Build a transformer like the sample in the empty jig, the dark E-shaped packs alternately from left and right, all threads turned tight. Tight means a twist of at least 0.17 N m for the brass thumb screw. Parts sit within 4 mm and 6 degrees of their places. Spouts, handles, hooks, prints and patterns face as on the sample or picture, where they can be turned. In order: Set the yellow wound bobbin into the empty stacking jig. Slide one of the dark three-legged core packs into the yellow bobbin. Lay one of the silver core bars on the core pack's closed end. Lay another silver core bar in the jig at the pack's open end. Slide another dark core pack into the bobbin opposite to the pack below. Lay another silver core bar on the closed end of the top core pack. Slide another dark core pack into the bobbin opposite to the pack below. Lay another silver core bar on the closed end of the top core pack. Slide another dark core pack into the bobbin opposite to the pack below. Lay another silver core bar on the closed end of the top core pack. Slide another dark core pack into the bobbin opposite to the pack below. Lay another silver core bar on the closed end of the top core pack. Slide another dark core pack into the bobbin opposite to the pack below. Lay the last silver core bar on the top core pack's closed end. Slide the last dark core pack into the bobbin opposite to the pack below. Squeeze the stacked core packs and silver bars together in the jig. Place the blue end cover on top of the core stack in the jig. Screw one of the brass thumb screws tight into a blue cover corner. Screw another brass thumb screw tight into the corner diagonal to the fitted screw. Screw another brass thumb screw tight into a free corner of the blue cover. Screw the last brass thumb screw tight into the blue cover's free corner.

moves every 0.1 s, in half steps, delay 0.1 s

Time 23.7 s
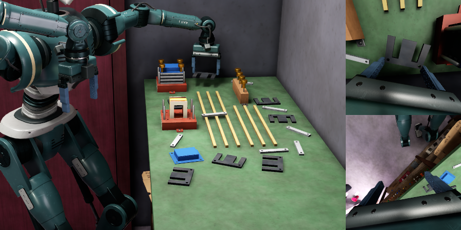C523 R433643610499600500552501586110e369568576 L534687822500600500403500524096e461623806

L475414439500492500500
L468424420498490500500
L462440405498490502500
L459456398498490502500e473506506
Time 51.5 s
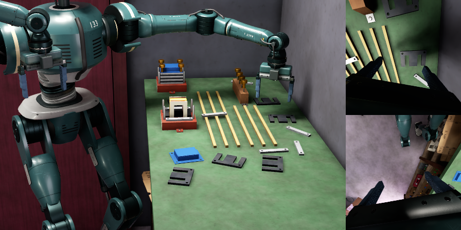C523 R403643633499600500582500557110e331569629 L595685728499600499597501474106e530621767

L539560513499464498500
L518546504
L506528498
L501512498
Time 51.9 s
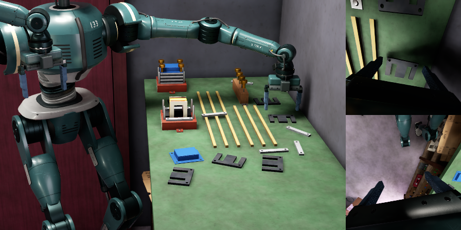C523 R403643633499600500582500557110e331569629 L602696730500600499600500496106e532626756

L499504498
hold
hold
L498510501502500501500
L498518501
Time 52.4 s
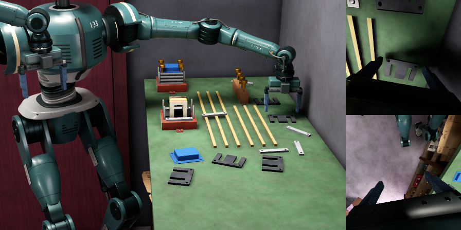C523 R403643633499600500582500557110e331569629 L602697730500600499600500496106e533627755

L498522499
L500520500
L500514500
L500504500500500500476
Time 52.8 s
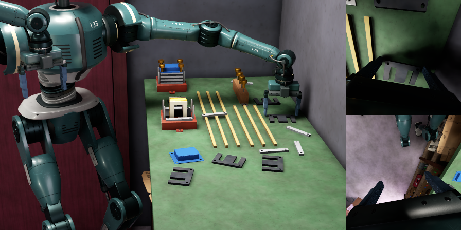C523 R403643633499600500582500557110e331569629 L602701730500600500600500496106e533629753

hold
hold
hold
hold
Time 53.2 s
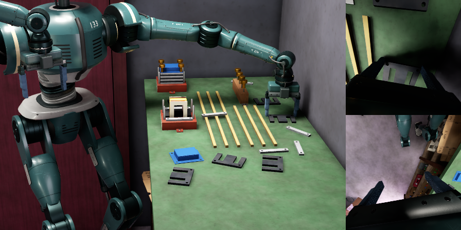C523 R403643633499600500582500557110e331569629 L602702730500600500600500496096e533629753

hold
L500498500
L500482500
L498462499500502500500
L483436492500514500500
L467416484500530500500
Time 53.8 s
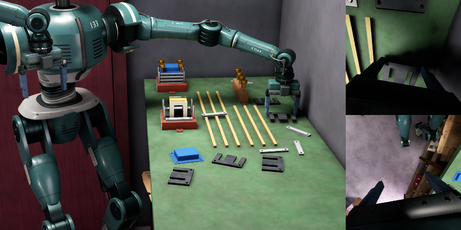C523 R403643633499600500582501557110e331569629 L601697730500600500600501494096e532625757

L445408473498550501500
L427414466498566501500
L413430461500578500500
L406448459500584500500
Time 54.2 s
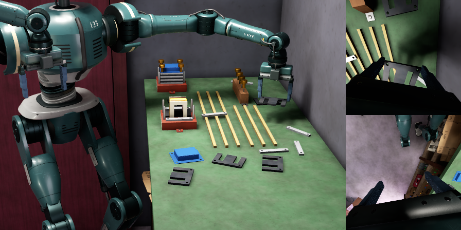C523 R403643633499600500582501557110e331569629 L591681725500600500593500463096e530620768

L403472455501588502500
L403488455499588502500
L403500455499588502500
L403500455499586502500
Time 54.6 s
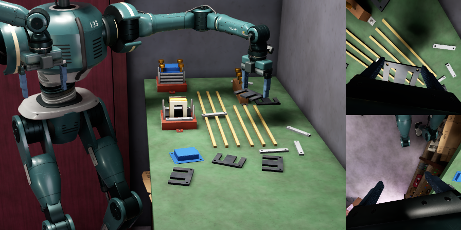C523 R403643633499600500582501557110e331569629 L571674716501600501554500416096e526619776

L403500455501588502500
L403500455501588502500
L403500455501588502500
L403500455501586502500e509496481
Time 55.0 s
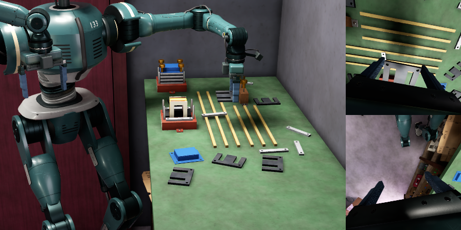C523 R403643633499600500582501557110e331569629 L551674707501600501493501400096e526620778

L403500455501586502500e511494472
Re502496499 L403500455501586502500e514494465
L406500457501586502500e514498459
L406498457501584502500e516498450
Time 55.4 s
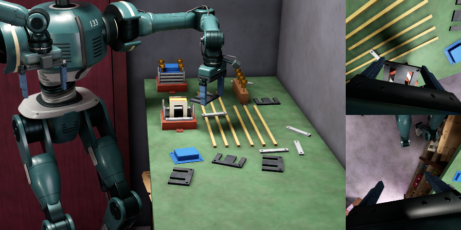C523 R403643633499600500582501557110e331568628 L531674698501600501435501424096e528619772

L411498460501580502500e517496446
L420500463501572502500e515494446
L436516471501558502500
L453534479501542502500
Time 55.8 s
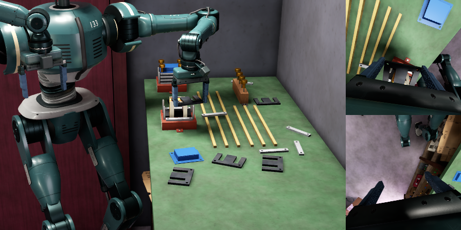C523 R403643633499600500582501557110e331569629 L512674689501600501404501473096e532618761

L475556490501522502500
L491570498
L501564510
L500546516
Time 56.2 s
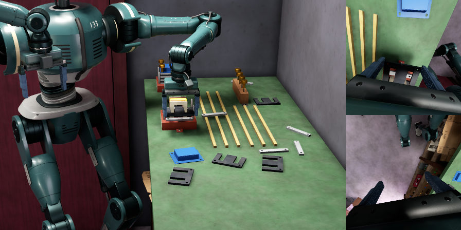C523 R403643633499600500582500557110e331569629 L506685686500600501400500493096e533621755

L499522521
L497506521
hold
hold
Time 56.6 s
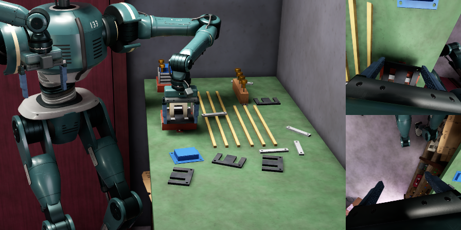C523 R403643633499600500582500557110e331569629 L506691690500600501400500493096e532623759

L500498500
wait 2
L501500504
L500504506
L498504509500502500500
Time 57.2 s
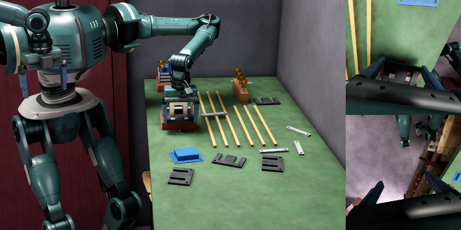C523 R403643633499600500582500557110e331569629 L506692691500600501400500493096e532623760

L499500511
L499498513
L499498513
L499498513
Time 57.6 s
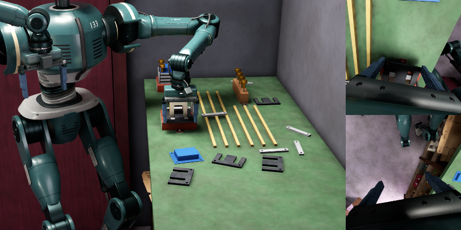C523 R403643633499600500582500557110e331569629 L506692693500600501400500493096e531623762

L499498511
L499498511
L499498513
L499498513
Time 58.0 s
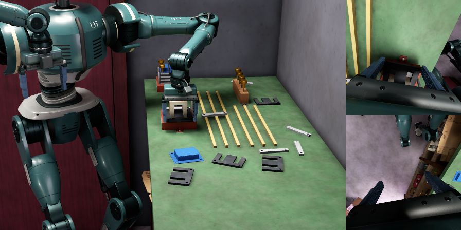C523 R403643633499600500582500557110e331569629 L505692696500600501400500493096e531623764

L499500513
L499500511
L499498511
L499498511
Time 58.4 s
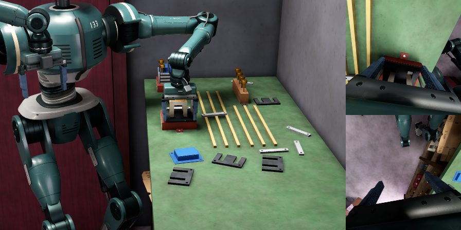C523 R403643633499600500582500557110e331569629 L505692698500600501400500493096e530623767

L499498513
L499498513
L499498513
L498500509
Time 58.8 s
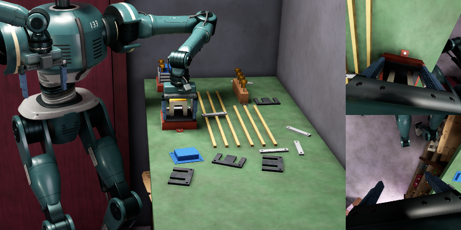C523 R403643633499600500582500557110e331569629 L505692701500600501400500493096e529623770

L500502506
hold
hold
hold
L501502502499500498511
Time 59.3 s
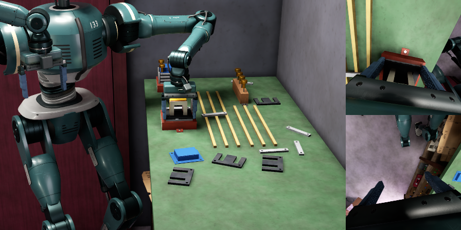C523 R403643633499600500582500557110e331569629 L505692702500600500400500493096e529623771

hold
hold
hold
L499490498
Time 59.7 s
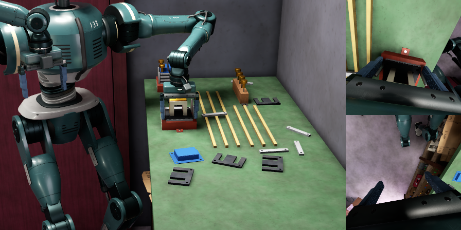C523 R403643633499600500582500557110e331569629 L505692702501600500400501493107e528623772

L500474494
L501454487
L502434483
L509430487502502501500
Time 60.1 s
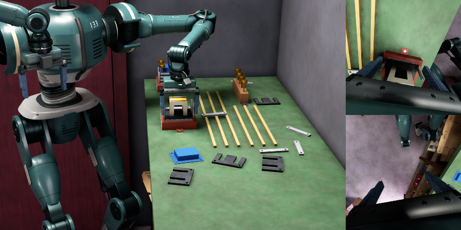C523 R403643633499600500582500557110e331569629 L505686700501600500400501493107e529622771

L523442500502506501500
L541464516502510499500
L558484530502514499500
L571498541502518499500
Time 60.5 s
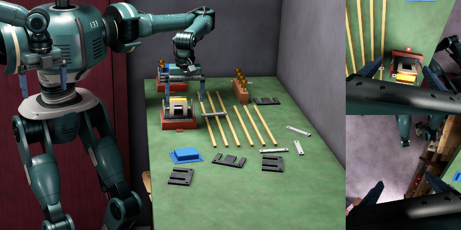C523 R403643633499600500582500557110e331569629 L511675701501600501400501498107e528620772

L581502549502520499500
L584500552502520499500
L586500552502522499500
L583508548502522499500
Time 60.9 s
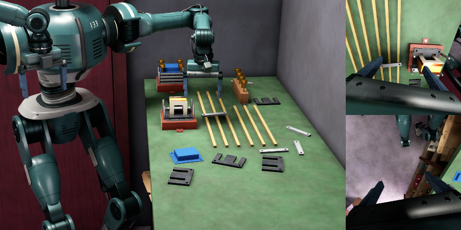C523 R403643633499600500582500557110e331569629 L530675713501600503401500515107e521620786

L576520546502520499500
L564536539501516498500
L549552528501512498500
L530556519502508499500
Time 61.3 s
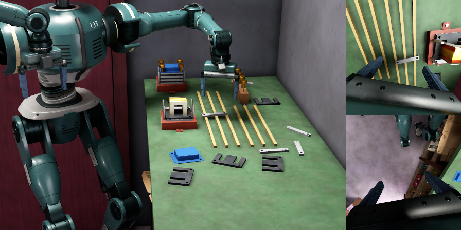C523 R403643633499600500582500557110e331569629 L544682721501600503403500526107e519620790

L513546509
L502528501
hold
hold
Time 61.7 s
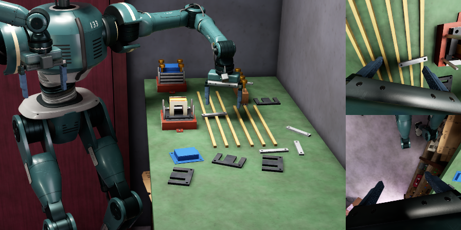C523 R403643633499600500582500557110e331569629 L546689722501600504404500528107e519620789

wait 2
B501499500
B509495494
B522488485
L501500496500500500500 B534481476
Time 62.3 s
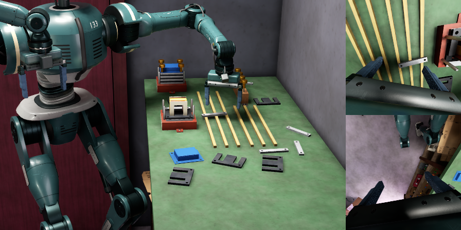C523 R402643632499600500582501557110e330569628 L546689721501600504404500528107e519620787

B540477472
L499500498 B538479474
B528485481
B513493491
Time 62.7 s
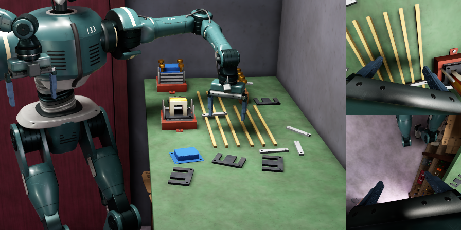C523 R397644614499600500586500551110e325569616 L547689692502600504406500535107e525620761

B510495492
B520491486
B535485477
B543482472
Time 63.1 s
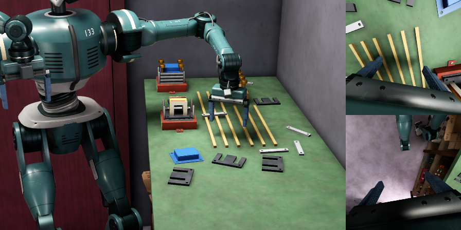C523 R395643608499600500588501548110e323569611 L547688681502600503408501538107e528620749

B540483474
B528487482
B512494492
hold
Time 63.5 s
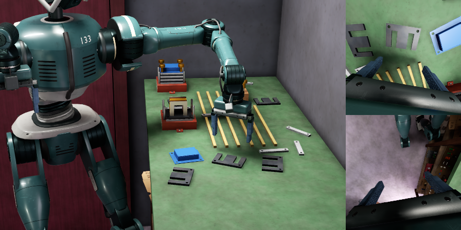C523 R390644590499600501591500541110e318569600 L547689652502600504411500545107e533620723

hold
hold
hold
hold
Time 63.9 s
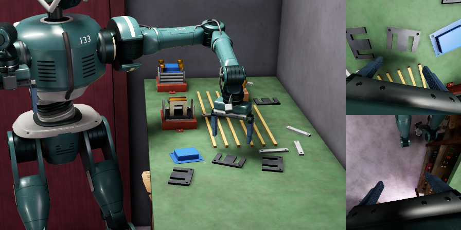C523 R390643590499600500591500541110e318569600 L547689652502600503411500545107e533620722

hold
L516500510500502500500
L535500521500506500500
L555500536500508500500
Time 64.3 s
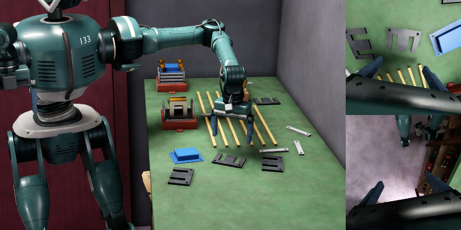C523 R390643590499600500591500541110e318569600 L548689652502600503411500546107e533620723

L569500547502512499500
L582500556502514499500
L590500559502514499500
L593500560501514497500
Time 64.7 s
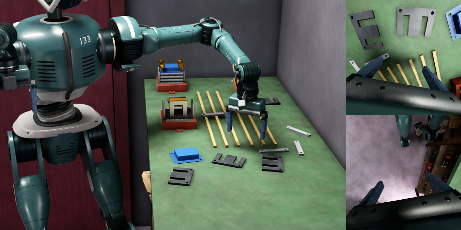C523 R390643590499600500591500541110e318569600 L561689661502600504415500553107e531619726

L593500560501514497500
L591500561501514497500
L590500559502516499500
L593500560502516499500
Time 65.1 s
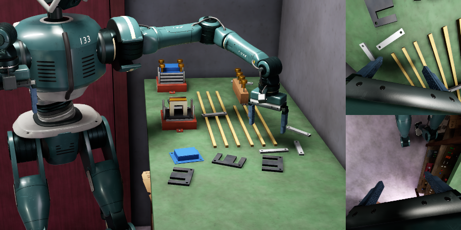C523 R390643590499600500591500541110e318569600 L581689674503600504421500561107e530618727

L592500558501514497500
L587500556501514497500
L577504550501514497500
L561518539501510497500
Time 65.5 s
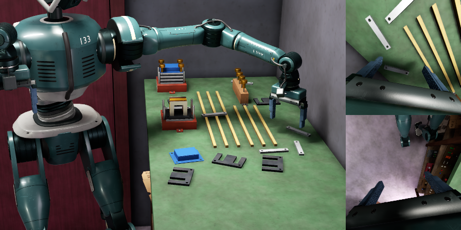C523 R390643590499600500591500541110e318569600 L600688687504600504428500569107e533620721

L544532528502508499500
L525538515502504499500
L509538505
L500524500
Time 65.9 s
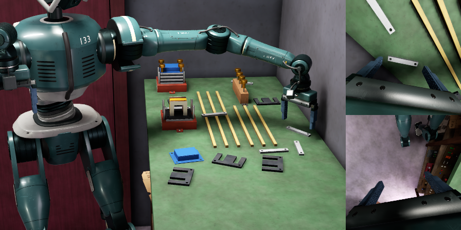C523 R390643590499600500591500541110e318569600 L610695693505600505432500573107e537624711

hold
L500500500
hold
L500500500
L500508500
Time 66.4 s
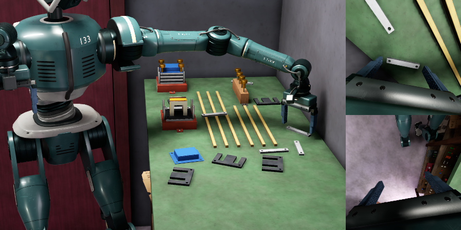C523 R390643590499600500591500541110e318569600 L610697693505600505432500573107e537624711

L498518501
L498522501
L500520500
L500512500
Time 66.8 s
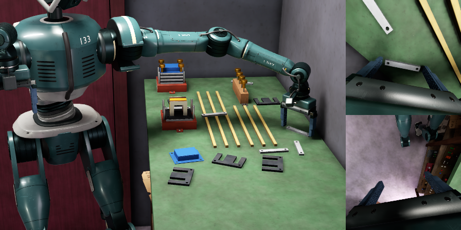C523 R390643590499600500591500541110e318569600 L609700693505600505432500573107e537624711

hold
hold
L500500500500500500476
hold
hold
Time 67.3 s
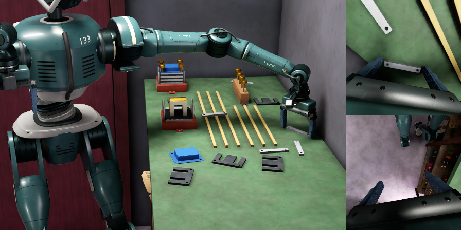C523 R390643590499600500591500541110e318569600 L609701693505600505432500573106e537625710

hold
hold
hold
L500498500
L500484500
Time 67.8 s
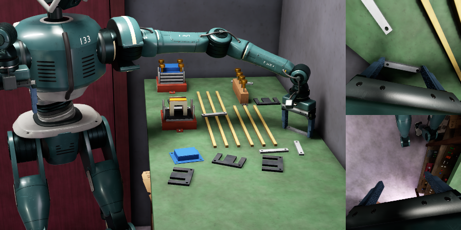C523 R390643590499600500591500541110e318569600 L609701693505600505432500573095e537625710

L497466499
L481444493499498498500
L461432488
L436438482500496500500
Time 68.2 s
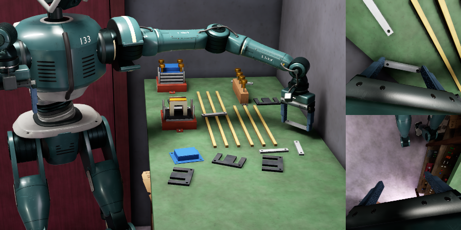C523 R390643590499600500591501541110e318569600 L606691692506600505431501572095e535621718

L418454477501494502500
L404476471501494502500
L394492469499494503500
L390500469499492503500e468490549
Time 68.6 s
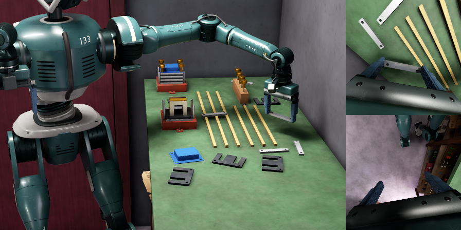C523 R390643590499600500591501541110e318569600 L589685687506600506429500570095e529617729

L390502469499492503500
L391502466498492501500
L390502469501492502500
L389502467499494503500
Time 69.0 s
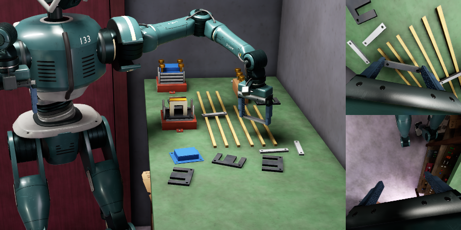C523 R390643590499600500591501541110e318569600 L566685681506600505425501566095e523614738

L389502467499494503500
L389502467499492503500e495502504
L391502468501492502500e501506502
L399502469499494503500
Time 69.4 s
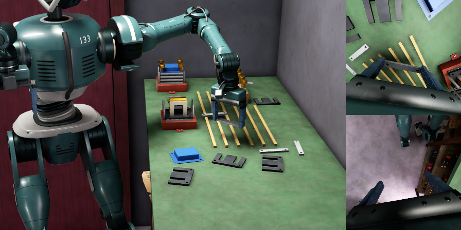C523 R390643590499600500591501541110e318568599 L543685674505600506421501562095e520613741

L407502473501494502500
L426500480
L448500485
L472500491499498503500
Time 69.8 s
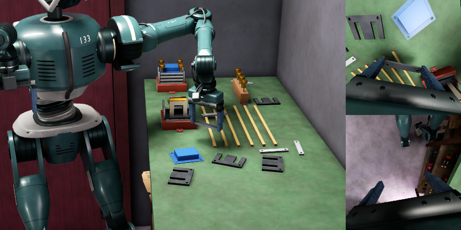C523 R390643590499600500591501541110e318568599 L526685669505600506419500559095e522613739

hold
hold
hold
B501499503
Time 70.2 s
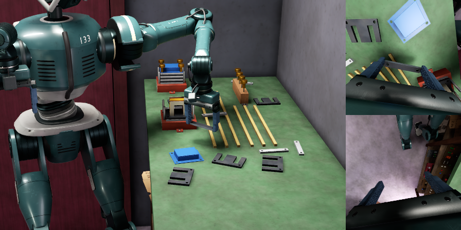C523 R390643590499600500591500541110e318568599 L523685668504600506419500558095e523613738

B504497511
B509493524
B515489537
B520485549
